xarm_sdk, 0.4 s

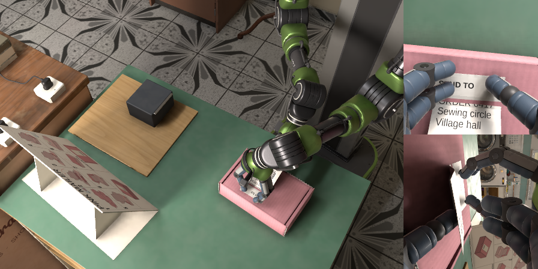R 532 52 910, 95 10 -28, 28 3 96, 21, tips 0 -19 144, 12 18 147, -12 19 146. L 621 64 889, 21 8 -98, 10 -99 -5, 29, tips 0 23 145, 12 -23 147, -12 -23 147. Base. Camera 1075 354 1989, -38 -40 -83, -68 73 -4
right.set_servo_cartesian([532.0, 52.4, 910.3, 106.5, 0.2, 96.2])
right.set_gripper_position(139)
right.move_thumb(0.0, -19.2, 143.9)
right.move_index(11.5, 18.5, 146.7)
right.move_middle(-11.5, 18.5, 146.4)
left.set_servo_cartesian([620.6, 63.8, 888.9, -176.8, -12.3, 5.2])
left.set_gripper_position(195)
left.move_thumb(0.0, 23.0, 145.0)
left.move_index(11.5, -23.0, 146.5)
left.move_middle(-11.5, -23.0, 146.6)
base.move(0.0, 0.0, 0.0)

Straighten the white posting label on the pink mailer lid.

right.set_servo_cartesian([507.6, 49.6, 909.1, 106.5, 0.3, 96.1])
right.set_gripper_position(198)
right.move_thumb(0.0, -27.5, 145.8)
right.move_index(11.5, 18.9, 146.7)
right.move_middle(-11.5, 19.0, 146.4)
left.set_servo_cartesian([621.0, 64.4, 881.1, -176.1, -12.0, 5.2])
left.set_gripper_position(266)
left.move_thumb(0.0, 33.1, 147.9)
left.move_index(11.5, -23.4, 146.6)
left.move_middle(-11.5, -23.7, 146.6)
base.move(0.1, 0.0, 0.0)
